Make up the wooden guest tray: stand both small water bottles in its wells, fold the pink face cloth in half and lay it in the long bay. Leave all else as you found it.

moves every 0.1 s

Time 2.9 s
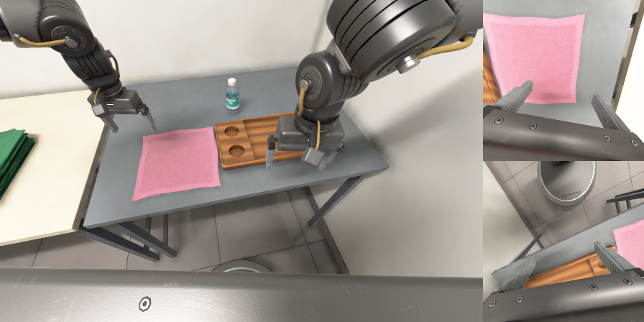C554 R532590311500600500400500502110e591505315 L418604355500600500400500502110e382515309

hold
R502500503499504500500e502497498 L504499501499504500500
R505500509498510500491e506494495 L509498504499510500491
R511500521496520501500e512489489 L518497509497520501500
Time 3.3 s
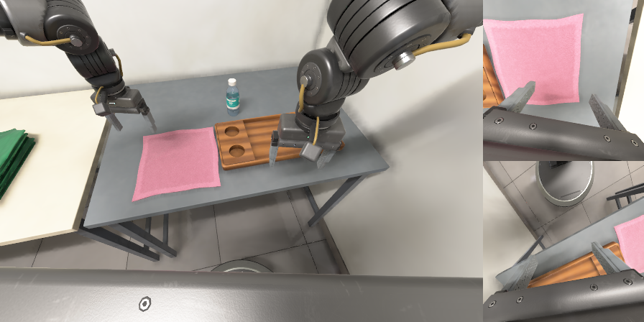C554 R533590313500600499400500508101e592504315 L419604356500600499400500508101e384514310

R517499533494531502493e518494489 L528495513496531501493
R521499541493539503500 L535494517495539502500
R522500544493542504493 L538493519495542503493
R522500546493543505500 L538493519495543504500
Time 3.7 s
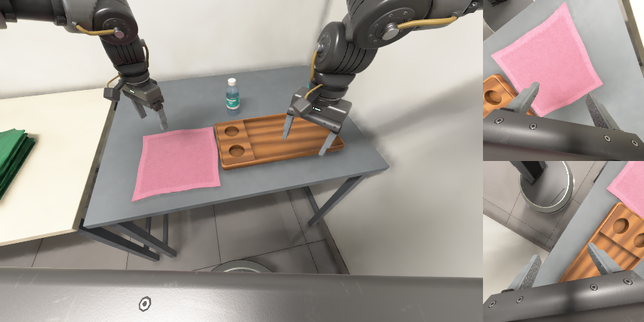C554 R541589329492599490420500560087e601505312 L433601362494600493420500560087e401511318

R521499546494543505493 L537493519495543504493e563489516
R520499547495544506500 L537493519496544505500e566490512
R520499547497544507494 L537492520497544506494e562496509
R521499547498543508500 L537493521498544506500e556501506
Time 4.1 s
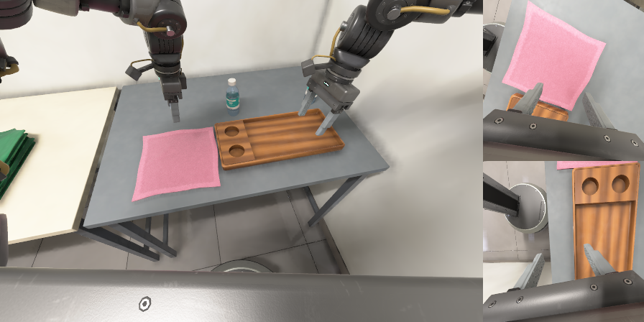C554 R549589349477597492470500595074e609513311 L448598370483598494469500595074e426508323

R520498549499543509493 L537493521499544506493
R520499550500543509500 L536494522500544506500e548502499
R521499550502544508493 L537493522501544506493e543503498
R521498551503544508500 L538493523502544506500e536505498
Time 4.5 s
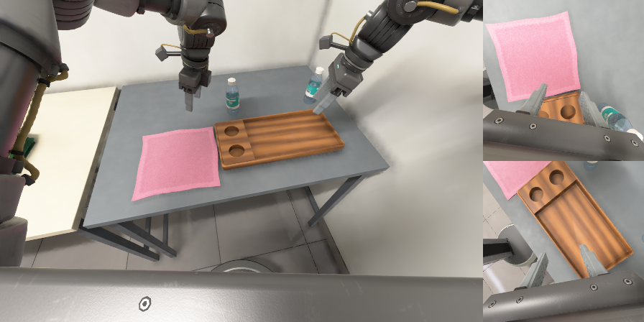C554 R558589368466594510529501596060e616520310 L463596379475597507529500596060e446509324

R522498551504544508493 L539492523503543506493e528505498
R522498552506544507500 L540493523504544505500e521506499
R524498552507544506493 L540493523504544505493e513508500
R523497551508543505500 L539493523505543504500e507507501
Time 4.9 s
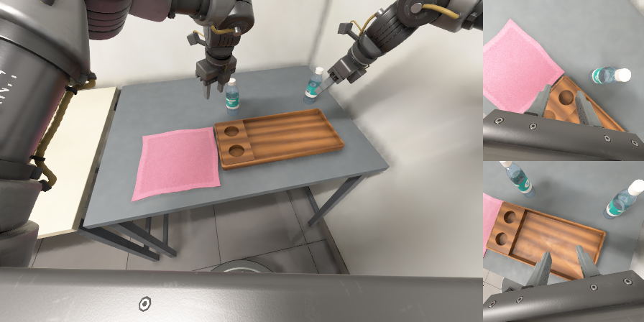C554 R568588389471589536579501562046e619526310 L479593388478594527578500562046e455511323

R524497550508542504500 L539493523506542503500e503505502
R519497541507535503500 L533494519505535502500e500503501
R514498530506525501500 L524495513504526501500e497503502
R507498516504514500500 L513498507502514500500e496504502
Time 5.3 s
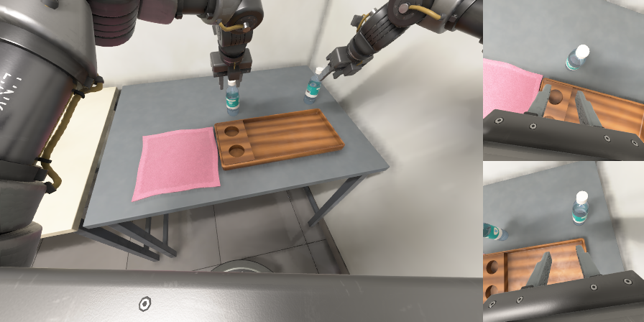C554 R575588403486585551597501525046e615528314 L491591395489592539597501525046e457513324

R502498507502506500497 L505499502501506500497
R499498501501501500497 L501499500500501500497
L500499499500500500497
hold
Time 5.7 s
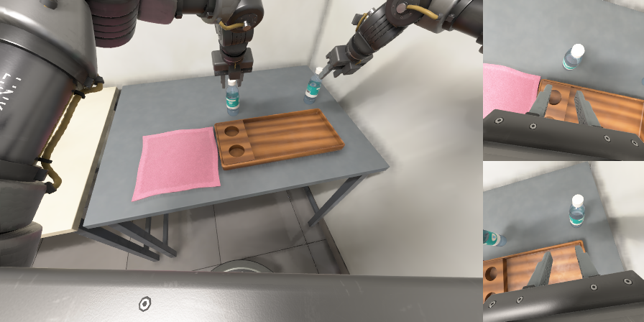C554 R576587404489584553598500520043e614528314 L492590395491591540598500520043e457514324

R499500500
hold
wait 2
L500500500 B502500500
B511500500
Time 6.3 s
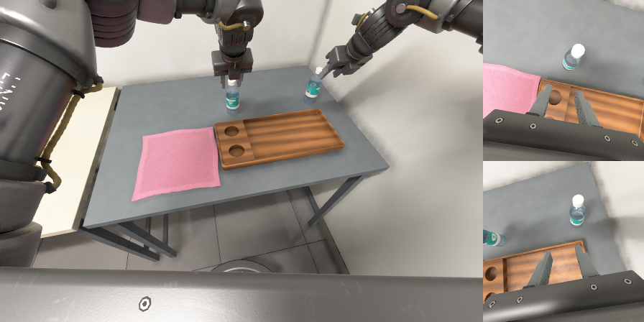C554 R576587405489584553598500521043e614528315 L492590395492591540598500520043e456514324

B525500500
B539500500
B543500500
B538500500
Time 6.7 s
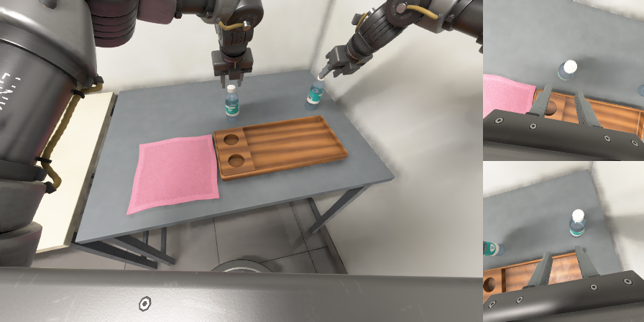C554 R576588404489584553598500521043e614528314 L492591395492591540598500520043e456514324

B523500500
hold
hold
hold
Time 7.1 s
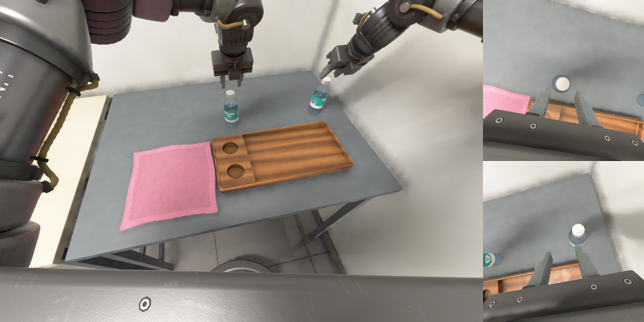C555 R576589401489584553598500521043e615527308 L492592392491592539598500520043e455512318

hold
hold
hold
hold
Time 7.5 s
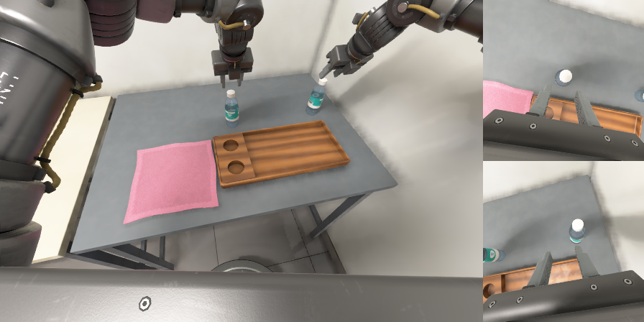C554 R576587405489584554598500521043e614528315 L492590396492591540598500520043e456514325

hold
hold
hold
hold
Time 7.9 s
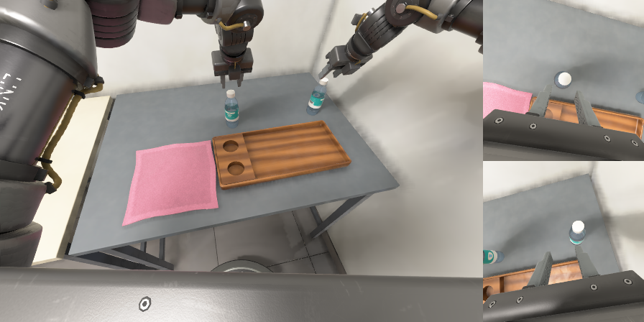C554 R576587405489584553598500521043e614528315 L492590395491591540598500520043e456514324

R503504508 L499509506
R507507516 L498518511
R514509525 L497526512e500524508
R518511532 L496529512e501530510
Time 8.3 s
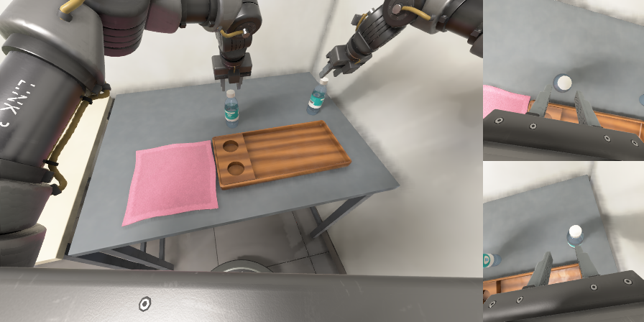C554 R579589410488584553598500521043e611529316 L491596398492591540598500520043e457518326

R517517533 L497528510e503527508
R512522529 L498522508e503517504
R506526519 L500512504
R501525511501501499500
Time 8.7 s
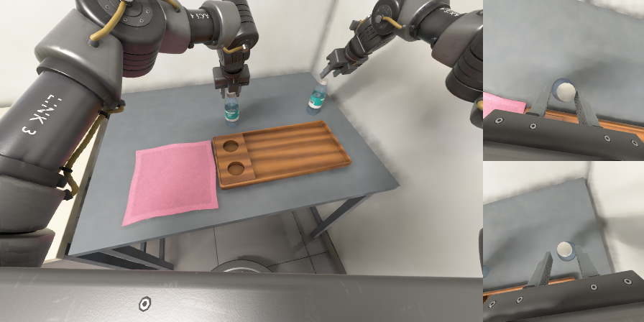C554 R584597421488584553598501521043e601535322 L491605401491592539598500520043e458527328

R499522506
R499516505
R499510503 L499500500
hold
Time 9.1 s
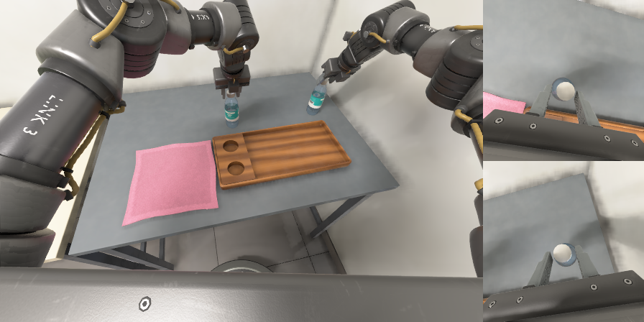C554 R584604423489584553598500520043e598540325 L491605401491591540598500520043e458527328

hold
R500499499500500500481 L500499499500500500481
hold
hold
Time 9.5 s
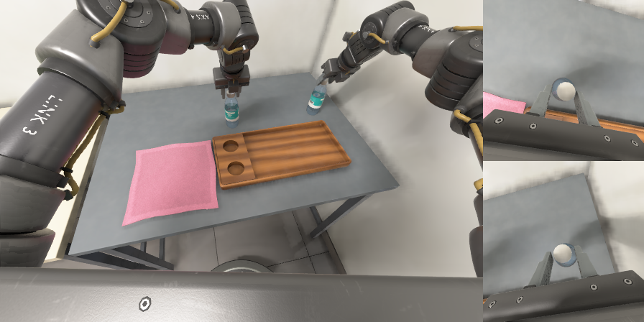C554 R584605423489584554598500520034e598540325 L491605401491591540598500520037e458527328

hold
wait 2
R500500500500500501493 L500500500500500500494
hold
hold
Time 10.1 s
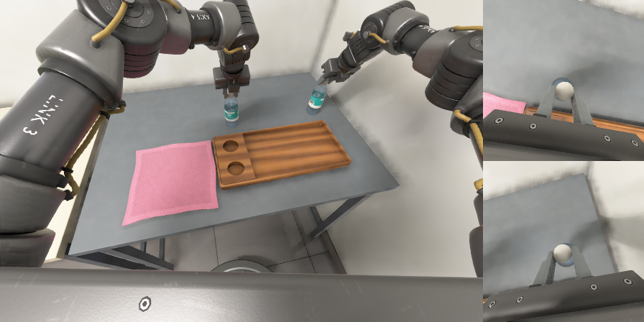C554 R584605423489584553598500520031e598540324 L491605401491591540598500520030e458527328

R499500500500500500500
hold
hold
R500500500
R500499500 L500499500
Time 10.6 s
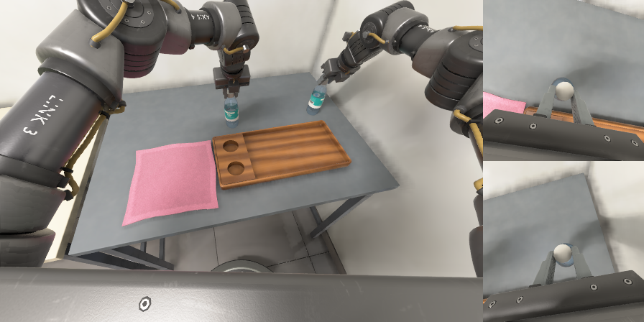C554 R584605423490584553598499520031e598540325 L491605401491591540598500520030e458527328

R500493500 L500493500
R499484499 L500484499
R496468494500497500500 L499468493501503499500
R490458486500493500500 L497458482500507499500
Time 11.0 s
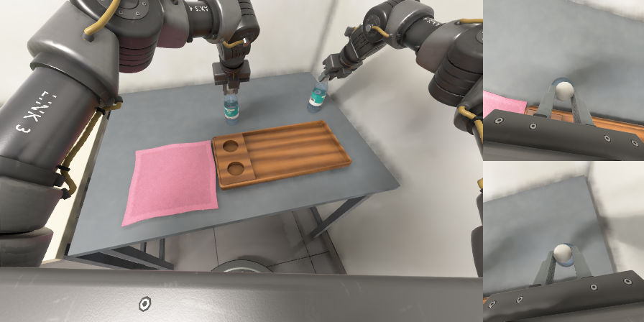C554 R583602423489584553598500520031e598537323 L491602401492592539598500520030e457522326

R480463471500487500500 L493464466499512500500
R470477459500481500500 L491479451499518500500
R467491452499478500500 L491493444498521500500
R465497451499476500500 L491499442497522500500e449479491
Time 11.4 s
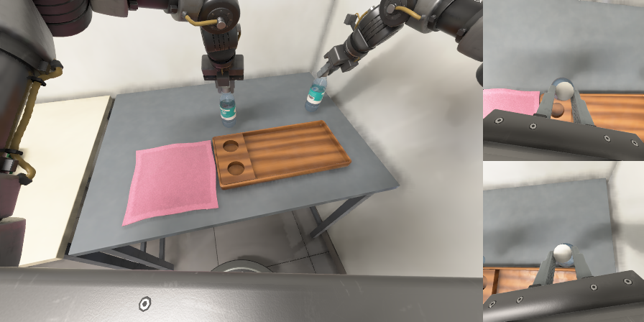C554 R573590409478585548591500542031e610530317 L488590384501592539600500497030e438509325

R464500450499476500500 L491501442497522500500e456483490
R465501449499476499500 L490501441497523500500e459486489
R465500449499476499500 L491501442498522500500
R465500449499476499500 L491501445498520501500
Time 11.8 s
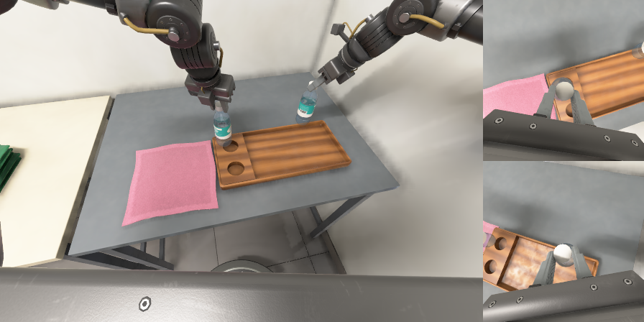C554 R559590389465586538572499569031e618529312 L484591362512593534595500467030e422503320

R466500449499476500500 L493501458498515501500
R466501449499475500500e505496495 L495501472498511501500
R467501449499475500500 L498501487
R466501449499476499500 L500500495
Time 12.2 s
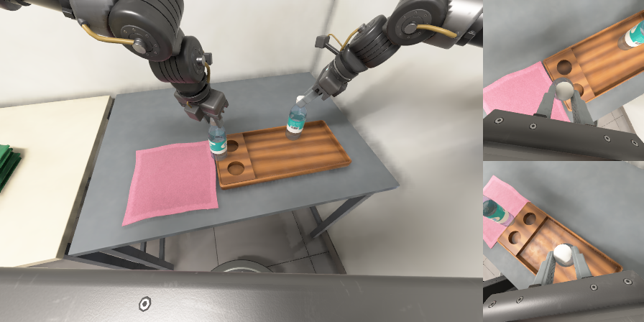C554 R546590369455586523545500589031e621527309 L482591349516594530588500453030e415502318

R466500449500476499500
R466500449500476499500
R468500450499477499500
R470500455499479499500
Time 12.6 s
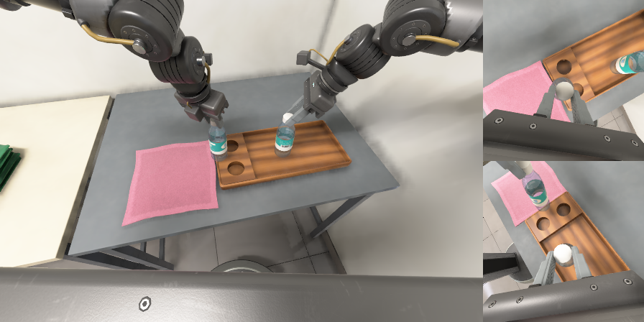C554 R534591352452587510519499598031e619526311 L482591349516594530588500453030e415502318

R477500465500483500500
R485500477500489500500e492497504
R493499488500494500500e496497502 L500498499
Re497497501
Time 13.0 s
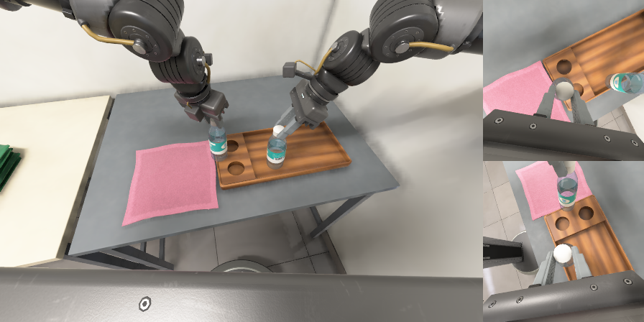C554 R526591340452588499498500600031e616525312 L482591349516594530588500453030e416502318

hold
hold
hold
R500499499 L504500508499500500500
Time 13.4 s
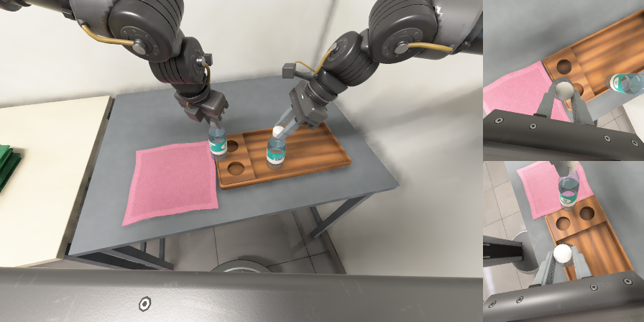C554 R526591339452588499497500600031e615525312 L482592349516594530588500453030e415502318

L509501517497500501500
L514503527495500502500
L517504533495500503500
L518506535495500503500
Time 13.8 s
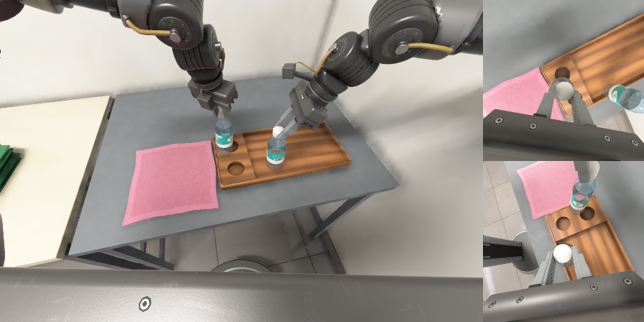C554 R526591339452588499497500600031e615525312 L487593359513596524588500453030e423505322

L517507532495500503500e538509508
L513507523496500502500
L509506515
L505504509
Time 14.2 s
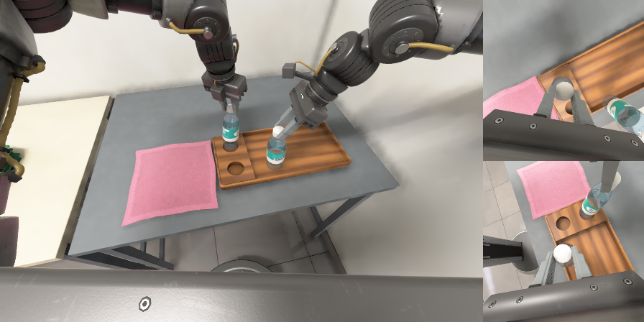C554 R526591339452588499497500600031e615525312 L493597370510598518588500453030e435509324

L502503505
L500503501502500500500
L498503497504500499500
L495505490507500496500
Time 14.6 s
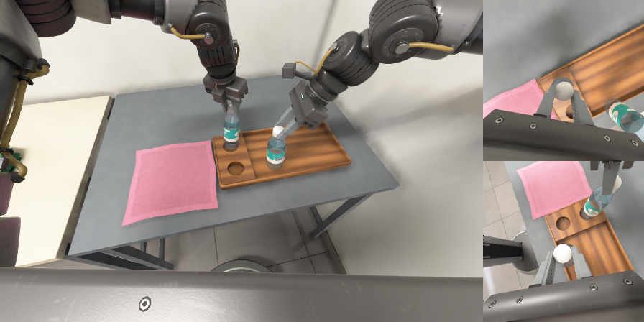C554 R526591339452588499497500600031e615525312 L493598370511597521588500452030e435510325

L491507484511500494500
L491509483511500494500
L492508486509500495500
L497505492
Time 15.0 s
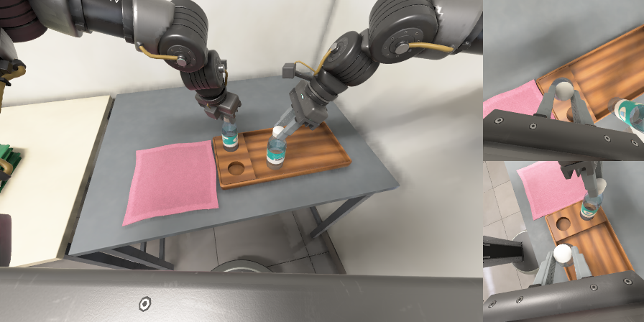C554 R526591339452588499497500600031e616525313 L490602364519592535588500453030e424512325

L499502496501500499500
hold
hold
hold
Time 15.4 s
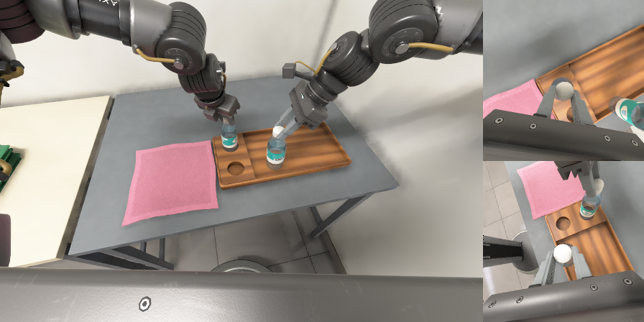C554 R526591339452588499497500600031e615525312 L490602364519592536588500453030e423512325

L500500500500500499515
hold
hold
hold
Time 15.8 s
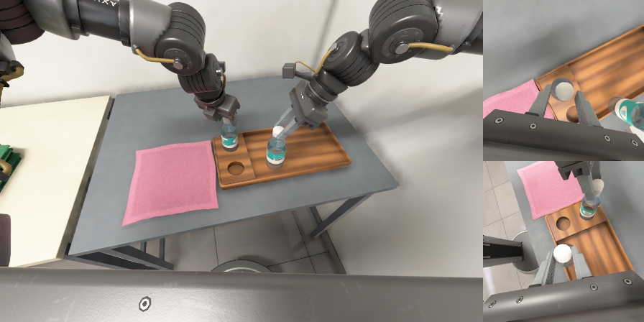C554 R526591339452588499497500600031e615525313 L490603364519591536588500453045e423513325

L499496498
L499489497
R495499500 L494479493501501500500
R487500499500500499500 L487470488500503500500
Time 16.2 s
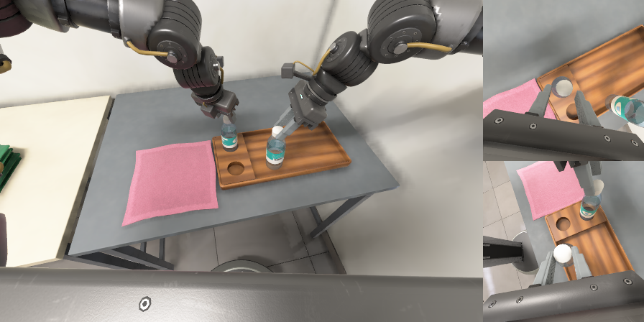C554 R525591339452588499497500600031e615525313 L488597362520591536588500452045e421510324

R473500499500500498500 L475476483500507500500
R456501499500500496500 L463497481500512500500e456497486
R445502500500500495500 L454517480499515500500
R442502501500500495500 L451525480499517500500
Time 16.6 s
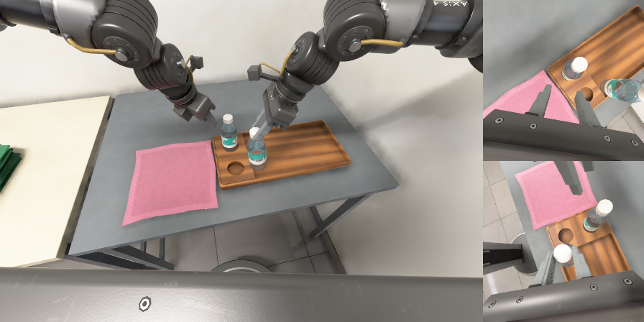C554 R507592339457590499497500600031e599523320 L474597355525591532578500438045e405508318

R448503500501500495500e442491515 L452525480500517500500
R457505499501500495500e445491510 L454524479500517501500
R468507498501500495500 L455523478500517501500
R478508498500500496500 L453524478499517501500
